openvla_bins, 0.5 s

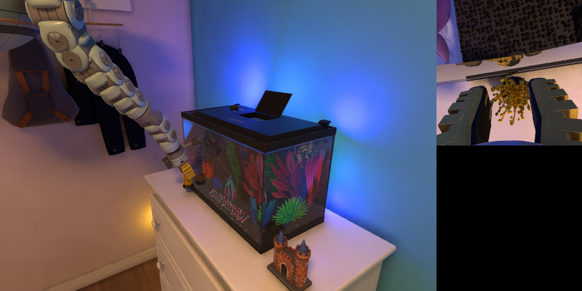R -124 107 1002, 35 76 54, 51 33 -79, 38. Camera 482, -2 -95 -32

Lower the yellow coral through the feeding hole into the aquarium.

121 98 111 128 128 128 96
